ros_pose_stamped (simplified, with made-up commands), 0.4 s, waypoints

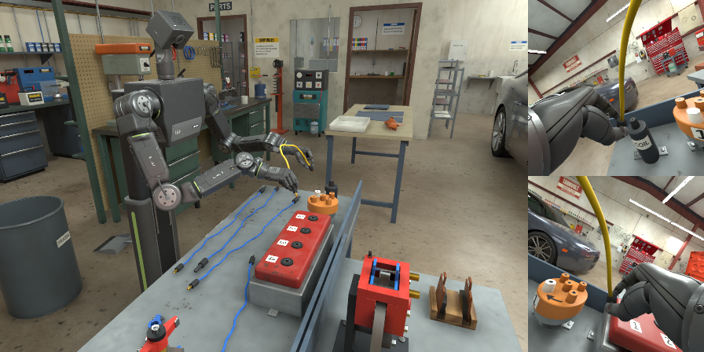R 550 28 182, 51 29 -81, 86 -8 51, 5, tips 13 27 104, 13 50 105, 5 38 53, -8 34 48, -18 34 44. L 542 289 184, 57 -14 -81, -80 -31 -51, 5, tips 14 -26 104, 15 -50 106, 5 -38 53, -8 -36 47, -18 -35 43. Base. Camera 894 -1053 647, -37 86 -35, 92 39 -2
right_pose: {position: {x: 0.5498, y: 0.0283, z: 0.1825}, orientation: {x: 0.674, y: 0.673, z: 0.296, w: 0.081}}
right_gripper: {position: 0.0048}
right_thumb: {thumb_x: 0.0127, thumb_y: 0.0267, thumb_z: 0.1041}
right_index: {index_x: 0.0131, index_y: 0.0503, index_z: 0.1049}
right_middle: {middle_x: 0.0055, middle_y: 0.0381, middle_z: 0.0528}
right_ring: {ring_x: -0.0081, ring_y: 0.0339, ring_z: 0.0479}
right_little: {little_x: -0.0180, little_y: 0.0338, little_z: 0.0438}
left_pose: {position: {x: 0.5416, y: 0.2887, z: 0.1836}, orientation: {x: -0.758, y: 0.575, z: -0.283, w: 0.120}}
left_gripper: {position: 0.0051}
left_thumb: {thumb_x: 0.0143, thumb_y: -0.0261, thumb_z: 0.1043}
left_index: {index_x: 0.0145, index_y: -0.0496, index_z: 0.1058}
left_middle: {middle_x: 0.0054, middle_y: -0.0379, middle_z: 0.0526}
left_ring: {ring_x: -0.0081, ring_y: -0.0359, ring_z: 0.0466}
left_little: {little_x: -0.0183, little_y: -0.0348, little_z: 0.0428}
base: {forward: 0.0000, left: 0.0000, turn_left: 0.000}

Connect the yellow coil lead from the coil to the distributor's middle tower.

right_pose: {position: {x: 0.5996, y: 0.1084, z: 0.1898}, orientation: {x: 0.707, y: 0.639, z: 0.270, w: -0.140}}
right_gripper: {position: 0.0000}
right_thumb: {thumb_x: 0.0148, thumb_y: 0.0446, thumb_z: 0.0976}
right_index: {index_x: 0.0160, index_y: 0.0333, index_z: 0.0976}
right_middle: {middle_x: 0.0054, middle_y: 0.0375, middle_z: 0.0534}
right_ring: {ring_x: -0.0081, ring_y: 0.0340, ring_z: 0.0477}
right_little: {little_x: -0.0180, little_y: 0.0348, little_z: 0.0428}
left_pose: {position: {x: 0.5972, y: 0.2992, z: 0.1915}, orientation: {x: -0.789, y: 0.532, z: -0.290, w: -0.100}}
left_gripper: {position: 0.0000}
left_thumb: {thumb_x: 0.0167, thumb_y: -0.0448, thumb_z: 0.0974}
left_index: {index_x: 0.0165, index_y: -0.0309, index_z: 0.0982}
left_middle: {middle_x: 0.0054, middle_y: -0.0379, middle_z: 0.0525}
left_ring: {ring_x: -0.0082, ring_y: -0.0360, ring_z: 0.0463}
left_little: {little_x: -0.0181, little_y: -0.0348, little_z: 0.0428}
